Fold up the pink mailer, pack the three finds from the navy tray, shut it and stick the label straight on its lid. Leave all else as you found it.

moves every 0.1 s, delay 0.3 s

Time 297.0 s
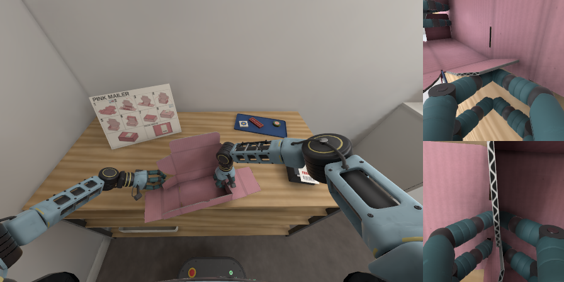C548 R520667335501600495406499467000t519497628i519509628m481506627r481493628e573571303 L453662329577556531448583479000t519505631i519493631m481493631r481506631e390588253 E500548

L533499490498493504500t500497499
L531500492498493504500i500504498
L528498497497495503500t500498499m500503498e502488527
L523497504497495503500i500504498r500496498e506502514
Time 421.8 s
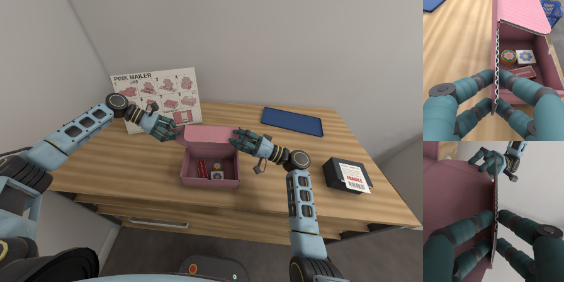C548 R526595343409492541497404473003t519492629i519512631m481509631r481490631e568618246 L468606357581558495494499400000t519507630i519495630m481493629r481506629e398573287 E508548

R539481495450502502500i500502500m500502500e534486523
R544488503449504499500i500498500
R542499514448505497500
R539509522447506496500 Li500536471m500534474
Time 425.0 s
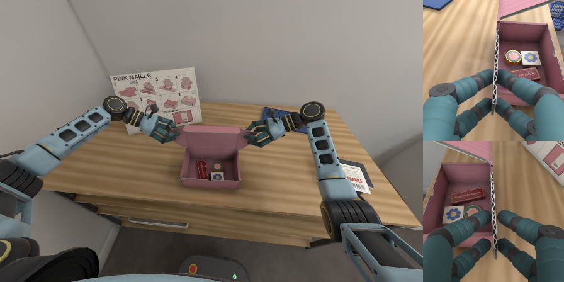C548 R542607351421558521523497597002t519492631i519511630m481511631r481491631e588602267 L468607355580558514516502401000t519507630i519495630m481493630r481506629e390570277 E508548

R491500486500535502500t500515491i500478487m500472485r500525487 L510500484501465498500
R489500488500534502500t500525484i500467476m500459472r500536475 L512500485500467498500
R488500489500534502500t500527482i500466474m500460470r500532475 L513500486500468498500
R486499490501536502500r500530477 L515500489500465498500
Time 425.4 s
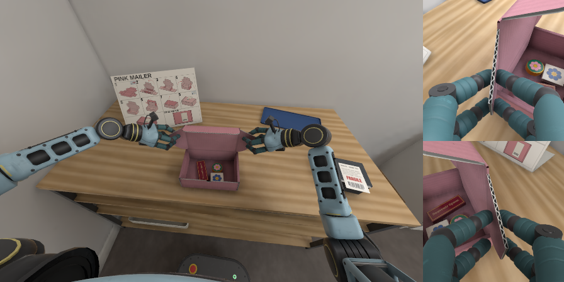C548 R540607347437556553562496578000t518493631i519507630m481511631r481496628e585612252 L469607351567557548556503417000t519507629i519495630m481493630r481505629e383561268 E508548

R484499491501539503500 L517500491501461498500
R482499492501541503500 L518500493502458498500t500477485i500537469e527552529
R480499494501542503500 L519499496502457498500
R479499497500542502500 L520499498502457499500e560576538
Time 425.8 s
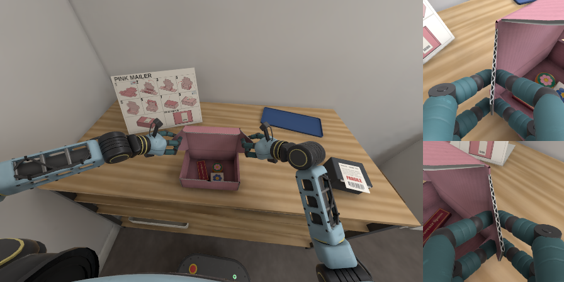C548 R537607345458556571585497553000t518495629i519507629m481510631r481498628e576618242 L473607347549557566579502439000t519506629i519494630m481493630r481505629e384565268 E508548

R480498498501540501500e448496502 L519499498501459499500e573580531
R484498498501529501500e469496507 L514499496500469499500e561561518
Rt500524484r500531475 L509499495e539535508
R496498498501506500500
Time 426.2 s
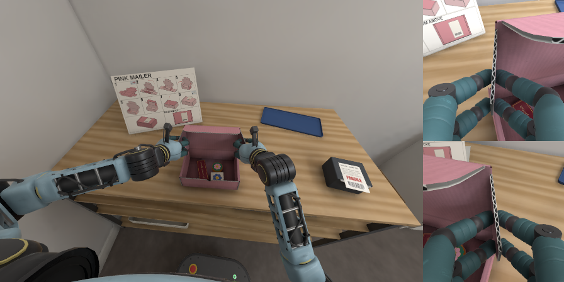C548 R533607343493555583600500509000t518495629i519507630m481510630r481497628e556619238 L477607346516555582598500481000t519506629i519494630m481493630r481505629e399587279 E508548

hold
hold
R498500500
R501501500500492499500t500513493i500481489m500478488r500517489 L497501500499507502500t500488494i500522487m500519490r500481489e489497492
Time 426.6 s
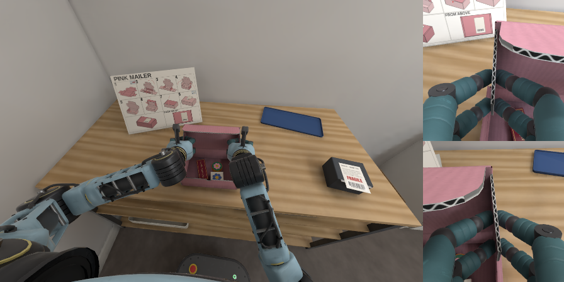C548 R530607343510554583599500488000t518495629i519507630m481509630r481497628e552618239 L479606345499554584600499502000t519507629i519494630m481493630r481505629e408595281 E508548

R507501500500478499500t500499500i500499500m500501500r500501500 L491501501499521502500t500501500i500501500m500499500r500499500e465482478
R514499499500466499500t500498500i500502500m500502500r500498500 L485500501499534503500t500502500i500498500m500498500r500502500
R519497498500458498500t500496500i500504500m500504500r500496500 L480497500500541502500t500504500i500496500m500496500r500504500
R523493496500458498500t500488501i500510500m500510500r500488501 L478493497500542502500t500511500i500488500m500490500r500511500
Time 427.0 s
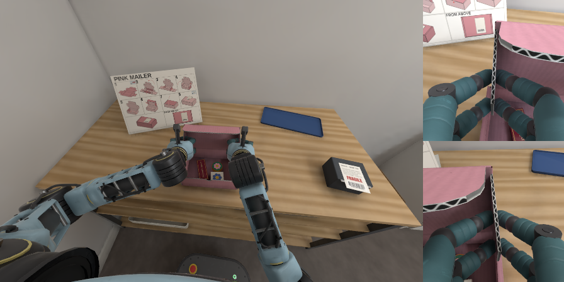C548 R531607343504555584600500495000t518494630i519508630m481510631r481496628e555619238 L479607345504555584600500496000t519507629i519494630m481492630r481506629e405594278 E508548

R526488493501461499500t500484501i500515500m500514500r500482502e566490509 L476488494500540501500t500515501i500483500m500485500r500515501
R529483488501466500500t500487501i500510501m500511500r500485502e559486507 L473482490500535501500t500511501i500487500m500489500
R531479483500471500500m500504499e551485505 L469478486500529500500i500493500m500494500r500508501
R527480483500478500500m500499500 L472478488501520499500
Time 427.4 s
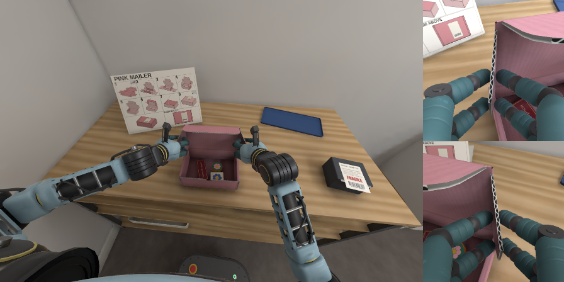C548 R536606342473555579594498534011t518487630i519515630m481517631r481490629e575618240 L474606345535556576590502457012t519514630i519487631m481485631r481512630e386571267 E508548

Rm500498500 L481484493501511499500
R508494494r500499500
hold
hold
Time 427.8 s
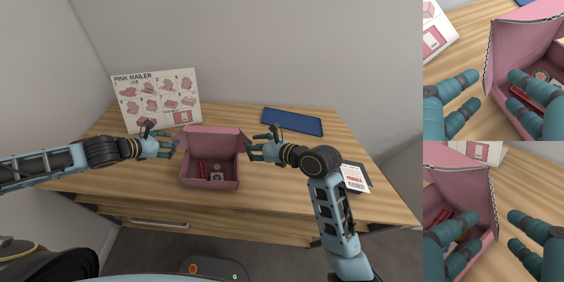C548 R544600338450555567579498561029t518477631i519523631m481524631r481478631e588614241 L465601341556556561573502431029t519523630i519477631m481477631r481522631e380547258 E508548

hold
L500499498
hold
Le499506498
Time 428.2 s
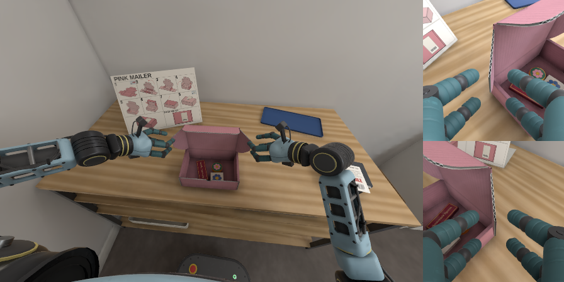C548 R545599337448555565577498563029t518477631i519523631m481523631r481478631e589614241 L464599341558556560571502430029t519523630i519477631m481477631r481523631e380545257 E508548

R501500500500499500500t500495500i500505500m500505500r500494500 L500500499t500506500i500494500m500494500r500506500
R503503501502496501500t500491500i500509500m500509500r500490500 L499502500501504498500t500510500i500491500m500491500r500510500
R506506503503492503500 L497505502502509497500r500509500
R509509504505489505500 L494507505503512495500
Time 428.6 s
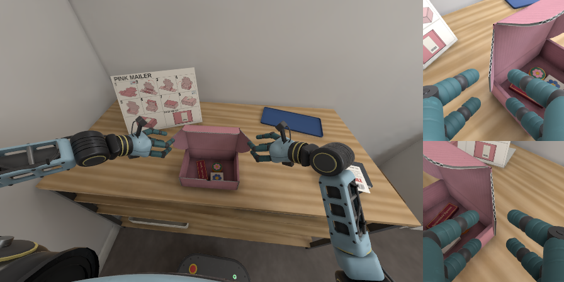C548 R545599337448555565577498563029t518477631i519523631m481523631r481477631e589614241 L464599341558556560571502430030t519523630i519477631m481477631r481523631e380546257 E508548

R511509505505488506500 L491508508505512495500
R512509506506488506500 L490508509505511494500
R511509506506488506500 L490507509506512494500
R513512510507483508500 L489510511506517492500
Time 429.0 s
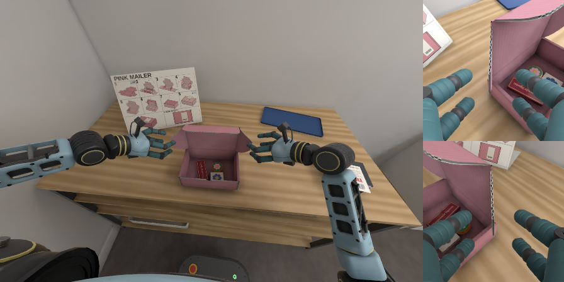C548 R547601338439550562570498571046t518468631i519531631m481531631r481468631e591614240 L463601342566552554563501422047t519532630i519469631m481469631r481532631e380546257 E508548

R518515517509476511500 L488513517509526488500
R520515528510470513500 L486512528511533484500e515555536
R516510539509468513500 L488507540510535483500e529571550
R504503542506470511500 L496504544507532486500e544574558
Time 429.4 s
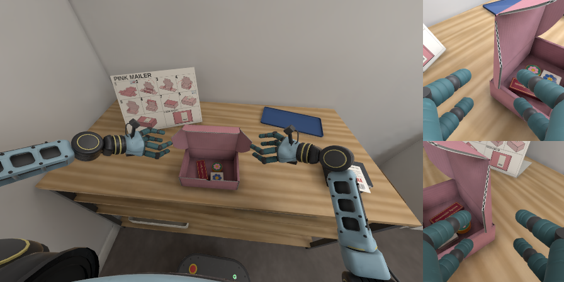C548 R551605342425540552556498583047t518468631i519531631m481531631r481468631e592613243 L459605346579543544548501412048t519532630i519468631m481469631r481532631e380553260 E508548

R487499536503473506500 L511503537502528492500e553560560
R473497521501478502500 L526502523500524497500
R466498502501483500500 L537500505499520500500
R463499487500488499500 L540499490500515501500
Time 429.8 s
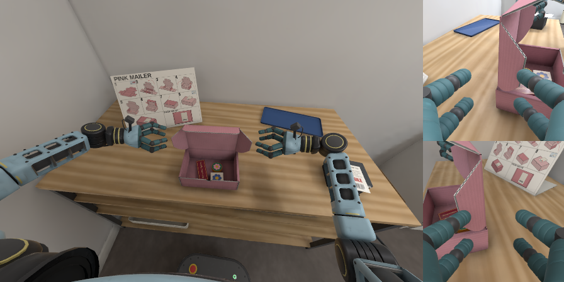C548 R553608352408527528528497596047t518468631i519532631m481532631r481468631e591603264 L457607356595527517517504401048t519532630i519468631m481468631r481532631e391575276 E508548

R462500479500493499500 L539499479
R461500481 L539499478
R458500489 L540500484
R463500496 L537499491t500500501
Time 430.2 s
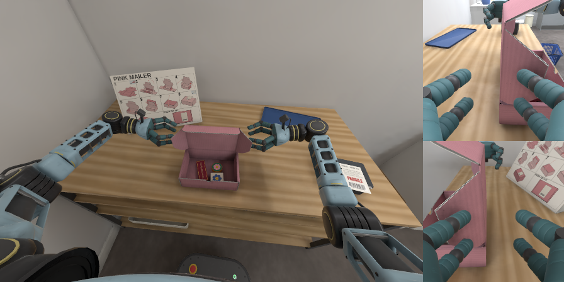C548 R542607353404526510509496599047t518468631i519532631m481532631r481468631e586600270 L468607358597525496494504400048t519532630i519468631m481468631r481532631e401581285 E508548

R475500500t500499501 L526499496
Rt500499501
Lt500500501
hold
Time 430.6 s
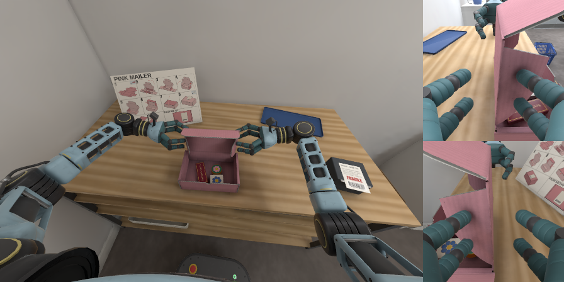C548 R530607350404526508507496600047t518468631i519532631m481532631r481468631e582603269 L480607354597525494492504400048t519532631i519468631m481468631r481532631e402583285 E508548

hold
R498499500496499500500i500495500m500495500r500504500 L501500498495499501500i500505500m500504500r500496500
R497499500492498501500i500488500m500488500r500512500 L501499496492498501500i500512500m500511500r500488500
R494499500i500488500m500488500 L503499496492498501500t500499499
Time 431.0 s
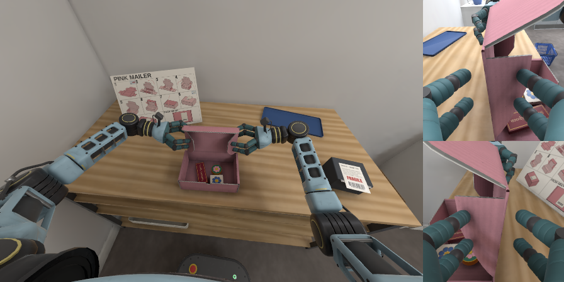C548 R528607350404526508508496600048t518468631i519532631m481532631r481468631e581603269 L482607353597525494493504400048t519532632i519468631m481468631r481532631e402583285 E508548

R492499499t500501500i500488500m500488500r500512500 L506499496i500512500m500511500r500488500
R491499499498500500500i500488500m500488500r500511500 L509499497i500512500m500511500r500488500
R491499500t500502499i500497499m500497499r500500501 L510499498i500510500m500511500r500489500
R492499501t500507498i500494497m500494497r500506497 L510499500t500494499i500506497m500506498r500493497
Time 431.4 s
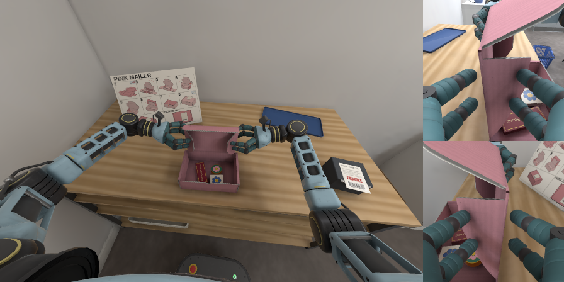C548 R527607350403526505506503600036t518468632i519520631m481520631r481479631e580602271 L482607353596526494494496400036t519531631i519479631m481478631r481521631e401582285 E508548

R493499502t500510498i500492496m500492496r500509496 L509499501i500504497
R495499502t500507499i500494498m500493498r500508497 L507499502t500494499i500504497m500504497r500495497
R497499502t500504500i500495499r500507499 L505499502t500492499i500508497m500508497r500491497
R498499502t500502500i500495499m500495499r500507499 L503499502t500493499i500508497m500509497r500490497
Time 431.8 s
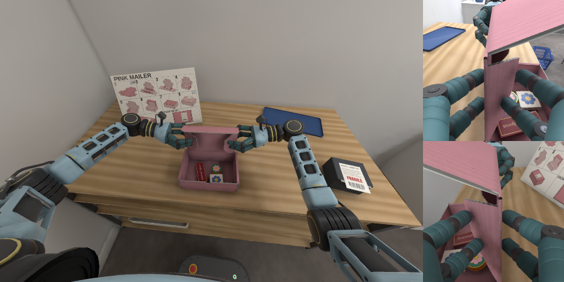C548 R524607350404526504506504600026t518472630i519515630m481515630r481482630e579602272 L484607353596526494495496400026t519529630i519486630m481485631r481515631e402583285 E508548

Rt500505500i500493498m500492498r500510498 Lt500493499i500509497m500509497r500489496
Rt500506499i500492497m500491497r500511496 Lt500494499i500509497m500510497r500488496
Rt500507498i500491497m500490496r500513495 L501499498t500494499i500509497m500510497r500487495
R501500498t500506498i500491497m500489496r500514495 Lt500494499i500509497m500511496r500486495
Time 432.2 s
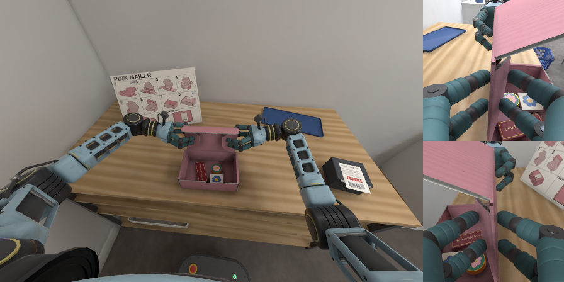C548 R523607352404526504506504600015t518478630i519509628m481511629r481486630e578601273 L486607354596526494495496400012t519520629i519492627m481490628r481512629e404583286 E508548

Rt500506499i500491497m500489496r500515495 Li500509496m500512495r500484493
Ri500491496m500488495r500516493 Lt500495498i500511495m500513494r500483492
Rt500506498i500490495m500486494r500517492 Lt500494498i500512494m500514493r500482492
Rt500507497i500488493m500485492r500518491 Lt500493497i500513493m500515492r500481490
